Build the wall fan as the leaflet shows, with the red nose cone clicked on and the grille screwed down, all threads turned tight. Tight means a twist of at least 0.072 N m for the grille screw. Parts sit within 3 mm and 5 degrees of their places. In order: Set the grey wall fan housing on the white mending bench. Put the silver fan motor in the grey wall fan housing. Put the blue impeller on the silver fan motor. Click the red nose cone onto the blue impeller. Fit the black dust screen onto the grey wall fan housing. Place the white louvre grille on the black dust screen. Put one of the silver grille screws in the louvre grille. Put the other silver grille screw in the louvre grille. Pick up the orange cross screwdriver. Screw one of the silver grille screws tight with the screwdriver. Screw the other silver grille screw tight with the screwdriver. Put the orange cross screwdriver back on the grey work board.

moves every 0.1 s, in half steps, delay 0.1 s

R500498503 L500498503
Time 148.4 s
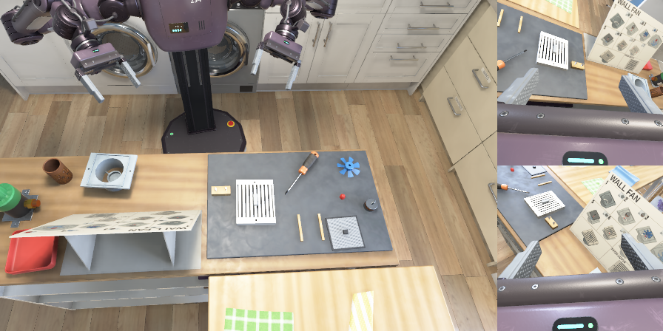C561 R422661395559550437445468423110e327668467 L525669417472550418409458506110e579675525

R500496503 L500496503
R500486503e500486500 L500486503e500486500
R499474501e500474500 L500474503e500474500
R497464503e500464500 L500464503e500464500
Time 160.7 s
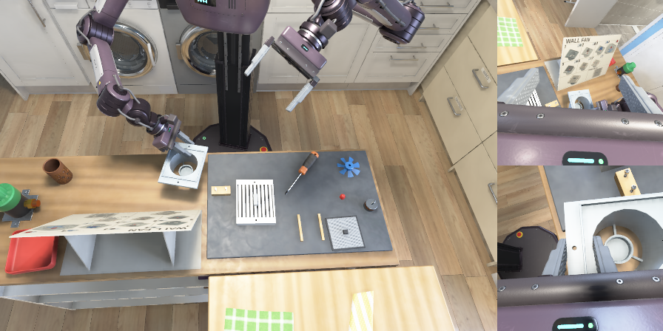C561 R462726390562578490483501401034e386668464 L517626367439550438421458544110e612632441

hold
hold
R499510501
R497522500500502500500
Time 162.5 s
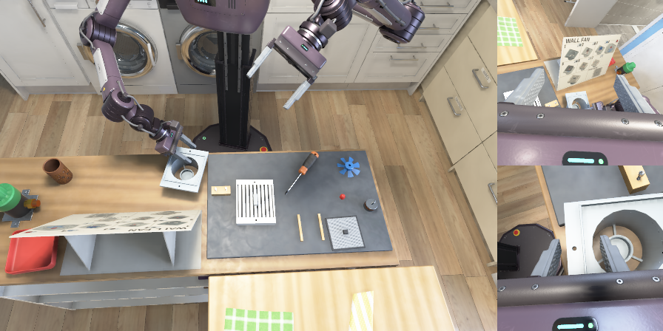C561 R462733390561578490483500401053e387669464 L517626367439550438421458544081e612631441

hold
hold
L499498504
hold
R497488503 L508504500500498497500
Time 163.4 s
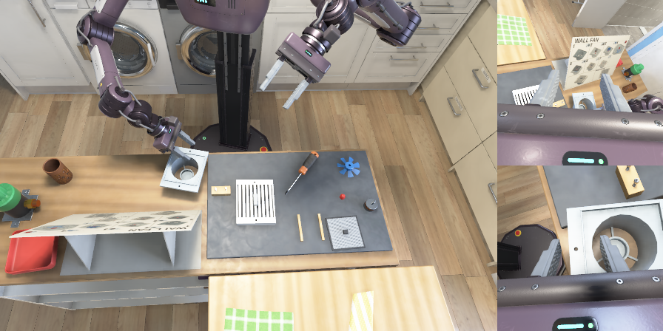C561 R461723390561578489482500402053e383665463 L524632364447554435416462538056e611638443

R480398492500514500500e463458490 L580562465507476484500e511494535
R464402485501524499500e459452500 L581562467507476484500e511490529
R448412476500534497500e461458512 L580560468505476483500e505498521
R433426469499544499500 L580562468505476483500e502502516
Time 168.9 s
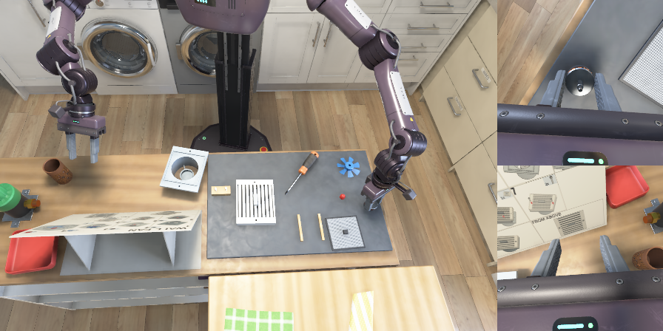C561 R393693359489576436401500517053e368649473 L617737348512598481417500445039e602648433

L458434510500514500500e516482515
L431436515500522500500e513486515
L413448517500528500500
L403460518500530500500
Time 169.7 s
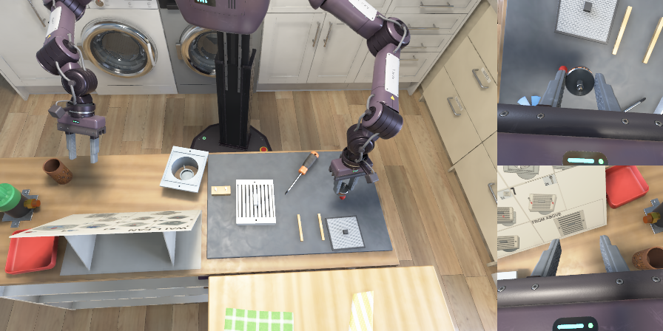C561 R393693359489576436401500517053e368649473 L584718354505597478402501480039e607642438

L397482518499534501500e492492473
L396482520499534501500e488498469
L396482520500534500500e481502462
L396484520500534500500e476502455
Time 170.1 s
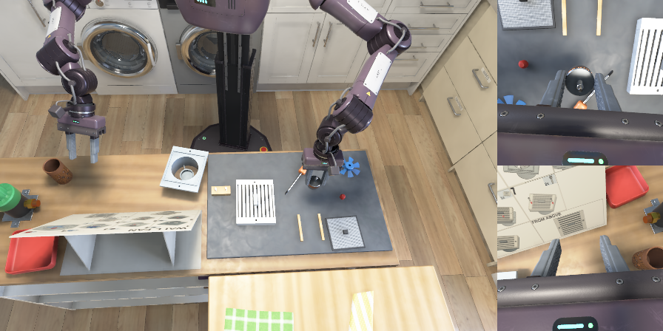C561 R393692359489576436401500517053e368649473 L558715358498597477400501509039e605641431

L397486518500532500500e473500453
L397488521501532501500e469500449
L397488521501534501500e463498446
L396490520500534500500e459494442
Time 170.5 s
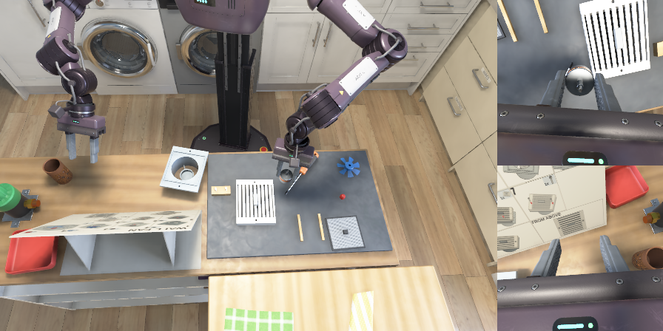C561 R392693359489576436401500517053e368649473 L535712362493597479406500534039e599640420

L396490520499534501500e452490441
L397492521500534500500e447488439
L397494521500534500500e439482437
L397496521500534500500e437474438
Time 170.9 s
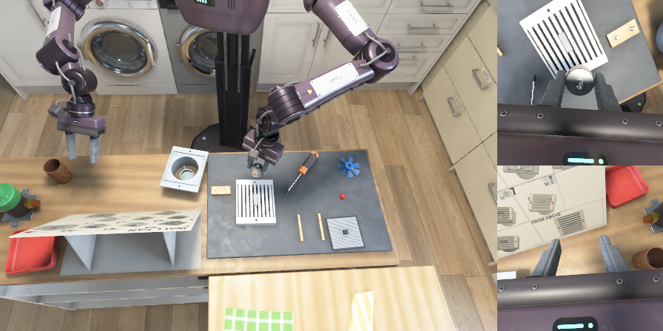C561 R392693359489576436401500517053e368649473 L511711365488597481418501558039e587637407

L399496520500534500500e432470441
L399496520499532501500e425486451
L399496523499532501500
L400498524501534501500e416498464
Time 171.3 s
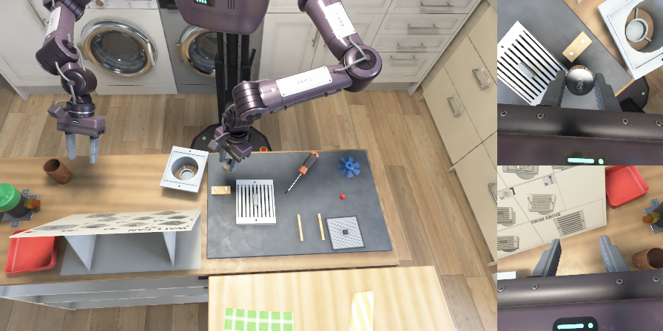C561 R392693359489576436401500517053e368649473 L491711369484597484433501574039e576634398

L403498521500534500500e416486467
L406502518499530501500e416490475
L410508519499528501500
L423514518500526500500
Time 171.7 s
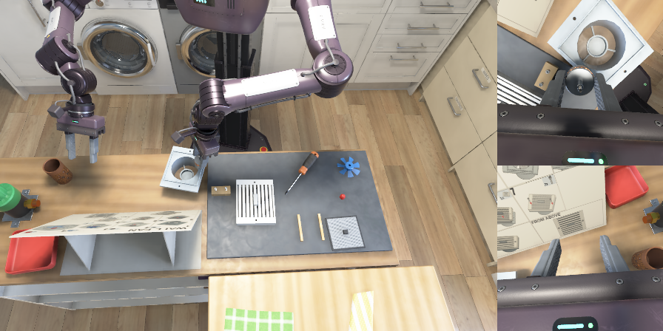C561 R392693359489576436401500517053e368649473 L469712373480597489453501588039e557632391

R503498503 L435520516500524500500
L454524511500516503500
L478526506500508503500
L494518503
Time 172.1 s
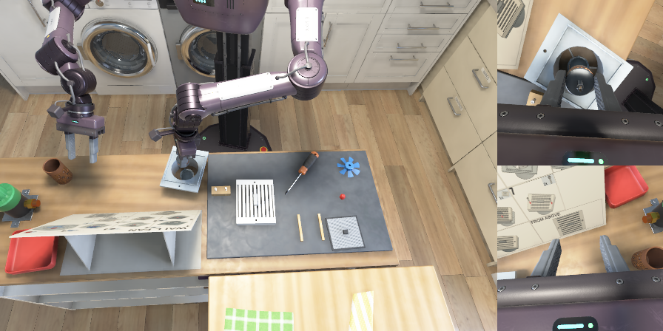C561 R392693359489576436401500517053e368649473 L456718375479597492468500595039e542635390

L502506504
L503500503
hold
hold
hold
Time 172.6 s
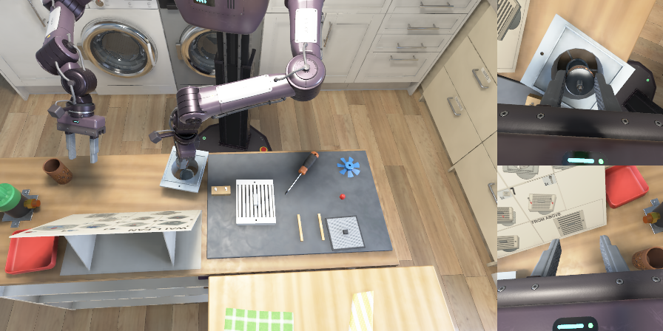C561 R392693359489576436401500517053e368649473 L456720375479597492468500595039e542636390

hold
L504496501
L506498500
L504498501
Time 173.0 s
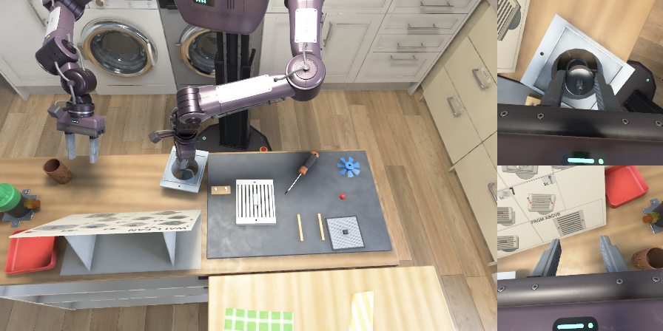C561 R392693359489576436401500517053e368649473 L456720375478597492468500595039e542635390

hold
hold
L506518500
L508540500
L507554501
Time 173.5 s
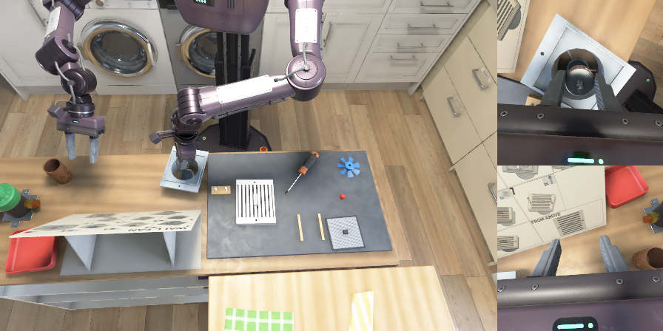C561 R392693359489576436401500517053e368649473 L456723375479597492468500595039e542637391

L504560501
L501552501
L501540501
L501526501
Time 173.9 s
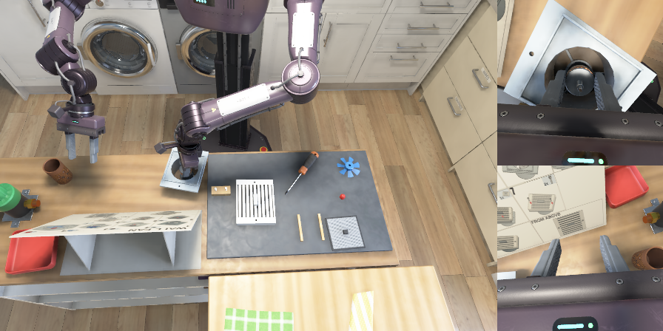C561 R392693359489576436401500517053e368649473 L456735375479597493468500595039e540642393

L503520503
L504516501
L504514501
L501508501
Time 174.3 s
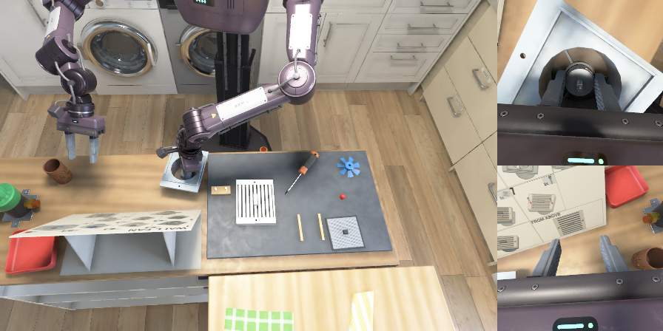C561 R392693359489576436401500517053e368649473 L457740375479597492468500595039e540644394

hold
L503498503
hold
L504500501500500500510
L504500501500500500508
hold
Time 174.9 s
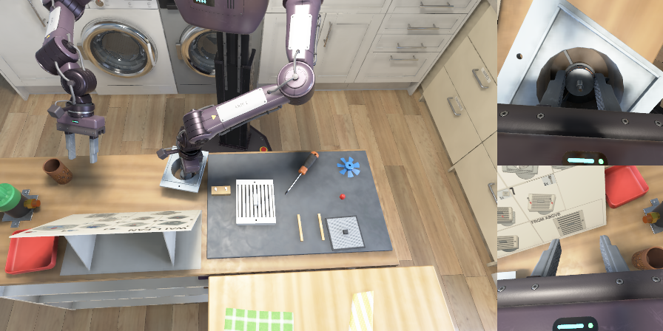C561 R392693359489576436401500517053e368649473 L457741375478597492468500595039e539645394

hold
hold
hold
L501494501
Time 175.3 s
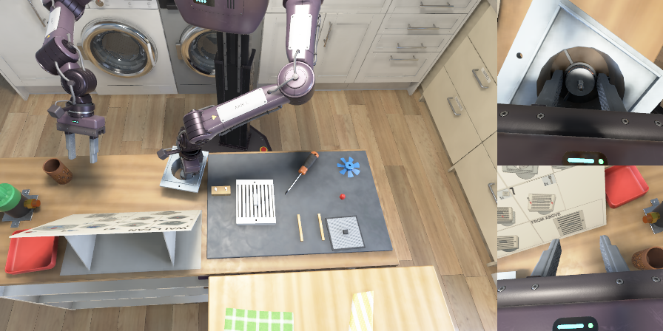C561 R392693359489576436401500517053e368649473 L457741375479597492468500595047e539645394

L501476501
L501456501
L503434503
L506420503500498500500
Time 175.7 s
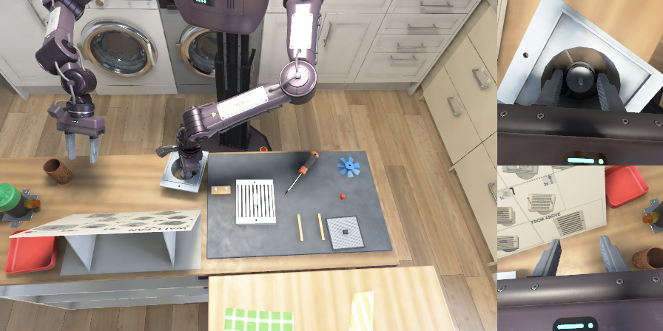C561 R392693359489576436401500517053e368649473 L457736375479597492468500595047e541643393

L521420498502490504500
L541430492505478510500
L566448485505464515500
L584464481503452523500
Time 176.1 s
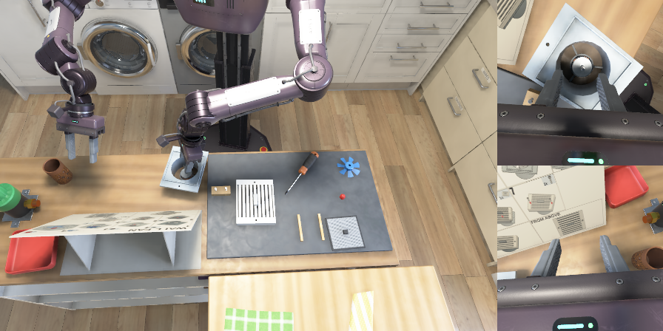C561 R392693359489576436401500517053e368649473 L462718373474596491456497590047e556636392

L591476479504448525500
L593484478501448525500
L591490476496448524500
L591492476495448523500
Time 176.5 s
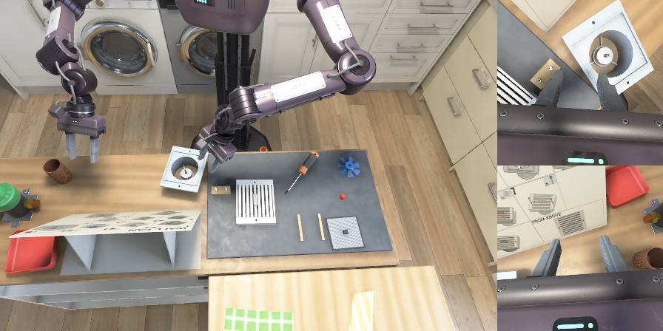C561 R392693359489576436401500517053e368649473 L483713368463590479427485566047e583637403

L594494476492446523500
L594494476491446521500
L600494482489446517500
L604496486489446512500
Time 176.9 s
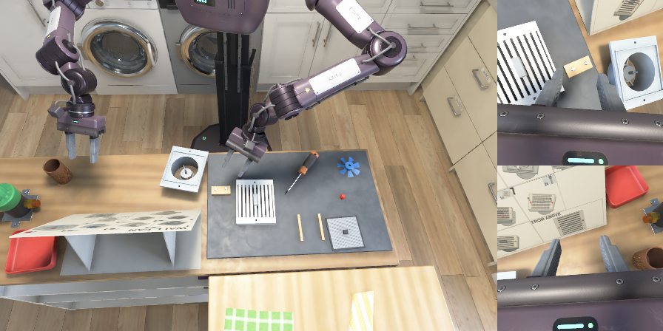C561 R392693359489576436401500517053e368649473 L503712363462582457409474533047e601633420

L607500494490446507500
L608502503492444503500
L609504510494444497500
L608504517500444494500
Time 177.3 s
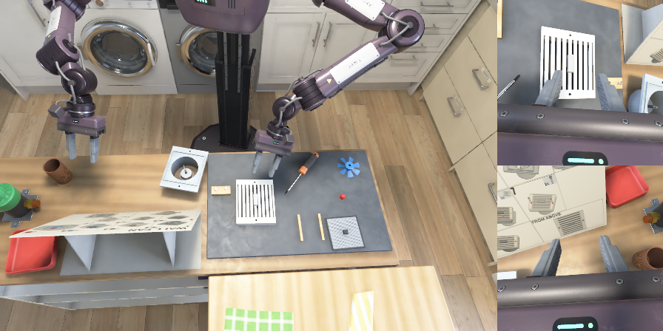C561 R392693359489576436401500517053e368649473 L527712362481577439404471494047e610627432

L608506525504446493500
L607510532507446490500
L604512538511446491500
L604512541513448493500
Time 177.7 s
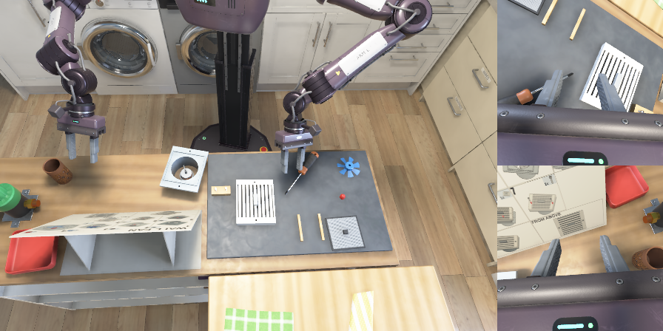C561 R392693359489576436401500517053e368649473 L551714368511579440414478454047e612623436

L606512542514448491500
L603512542515448492500
L600512542515448495500
L596516544515450495500
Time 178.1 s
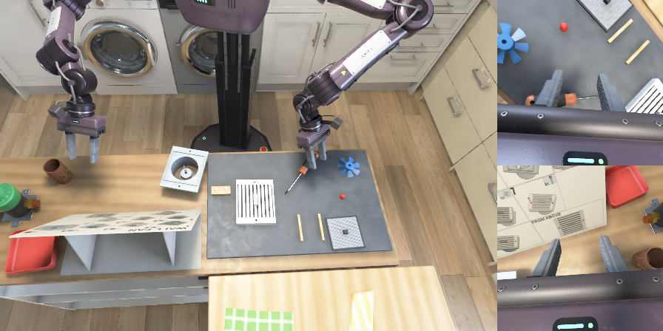C561 R392693359489576436401500517053e368649473 L571716376532583455434486426047e612623436

L592520543516452498500
L583524540514456500500
L569528535511462500500
L555532527508470500500
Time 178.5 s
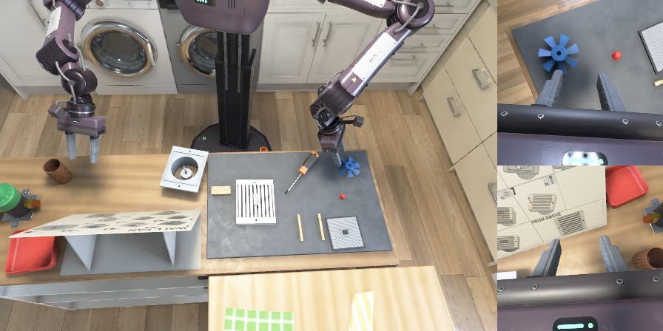C561 R392693359489576436401500517053e368649473 L593721385546586481468496405047e613623437

L533530517506482500500
L513526510503492500500e493510487
L503514506e494504489
L499502501500500500500
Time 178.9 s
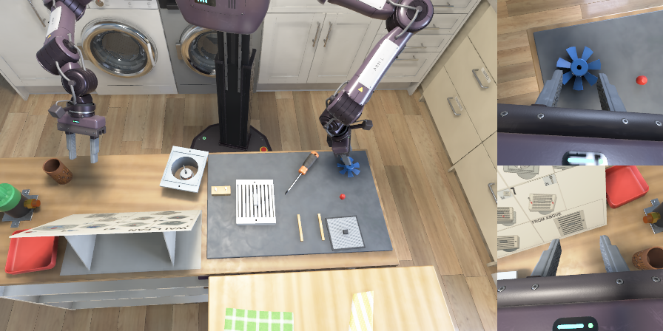C561 R393693359489576436401500517053e368649473 L600727388548587489480499402047e612624436

hold
hold
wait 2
L499498501
L497498503
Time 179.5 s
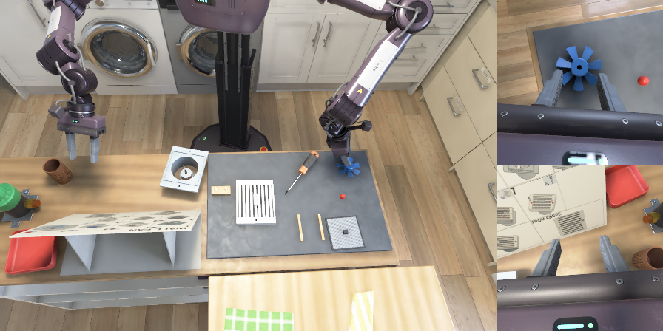C561 R392693359489576436401500517053e368649473 L599728388548587490480499402047e612624436

hold
hold
hold
L508514500
L520532497
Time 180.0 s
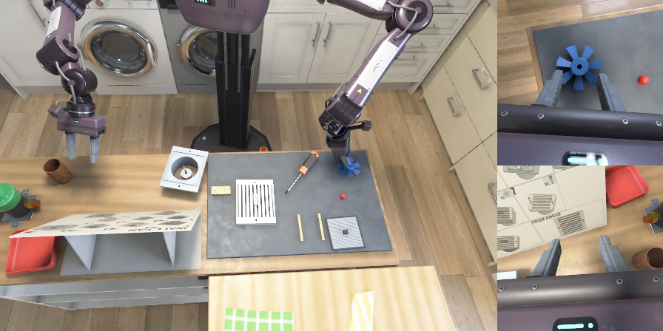C561 R392693359489576436401500517053e368649473 L599728388548587489480499402047e612624435

L525540496
L525540496500500500500
L520534499
L514524500500500500500
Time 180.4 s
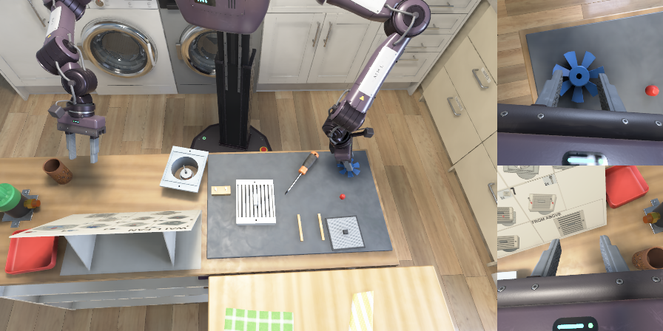C561 R393693359489576436401500517053e368649473 L605737387548587490480500402047e611627435

L507510501
hold
hold
hold
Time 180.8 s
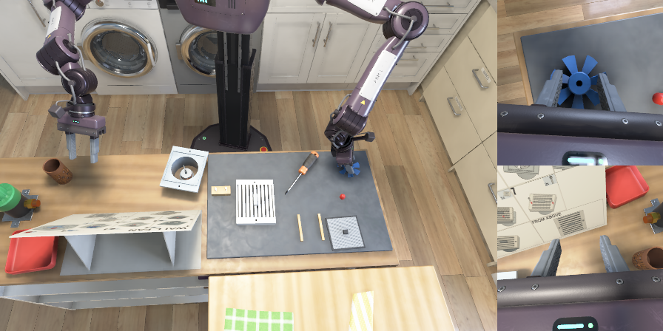C561 R392693359489576436401500517053e368649473 L606739387548587490480500402047e611627435

L501498501500500500460
L500498500500500500460
L499498501500500500460
hold
hold
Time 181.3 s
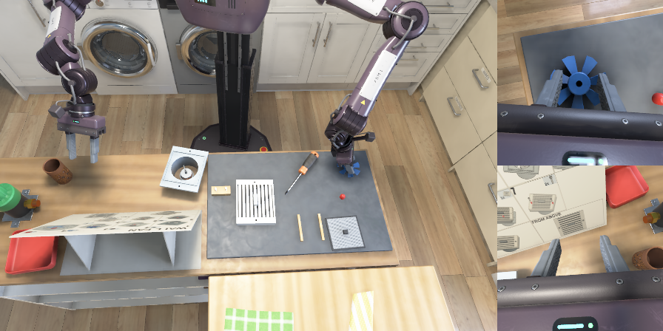C561 R392693359489576436401500517053e368649473 L606739387548587490480500402046e611627435

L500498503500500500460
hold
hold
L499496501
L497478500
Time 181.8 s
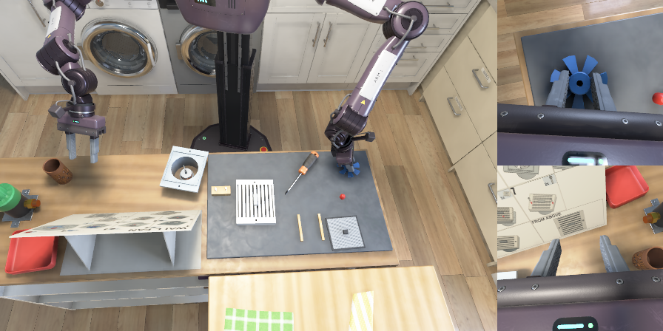C561 R392693359489576436401500517053e368649473 L606739387548587490480500402030e611627435

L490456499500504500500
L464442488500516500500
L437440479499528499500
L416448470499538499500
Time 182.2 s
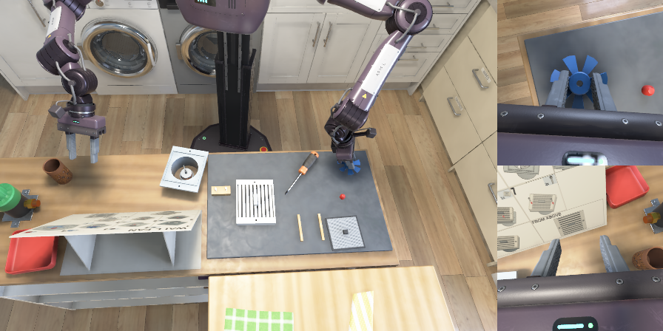C561 R393693359489576436401500517053e368649473 L603731386547587488474500403031e612624436

L403460466500542500500
L399472465500544500500
L397478463500546500500
L396482465500546500500
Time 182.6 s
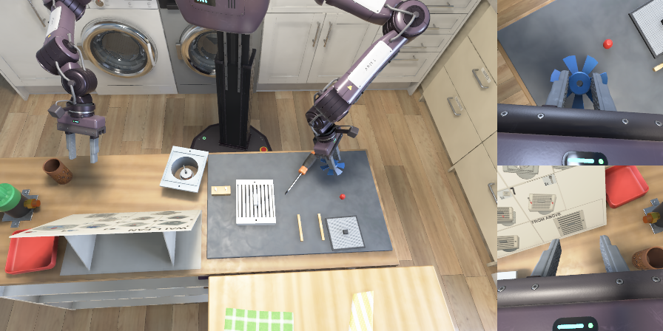C561 R392693359489576436401500517053e368649473 L582722378541587473446500416030e610627432

L396482465499546501500
L396484468499546501500e469520460
L393484468500548500500e468518456
L392484472500548500500
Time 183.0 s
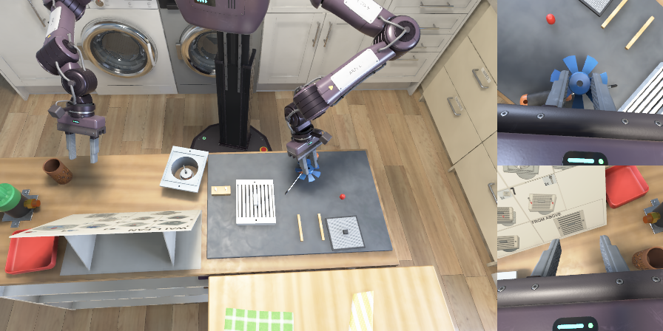C561 R392693359489576436401500517053e368649473 L559719369529587461420500440030e604632424

L392486478499548501500
L391486485499550501500
L388486490500552500500
L388490499500552500500
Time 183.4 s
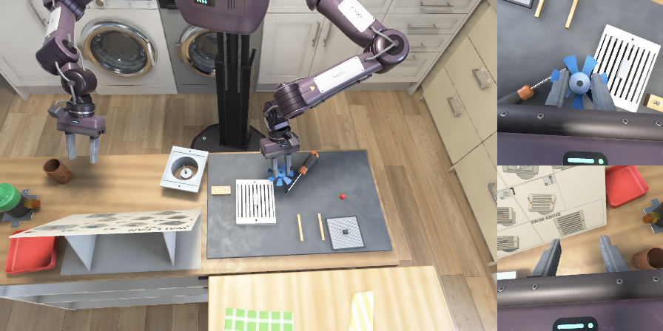C561 R392693359489576436401500517053e368649473 L535716364513587453403500474030e597636416

L388492505499550501500
L387492512499552501500e461508469
L389494519499552501500
L390494523499552501500
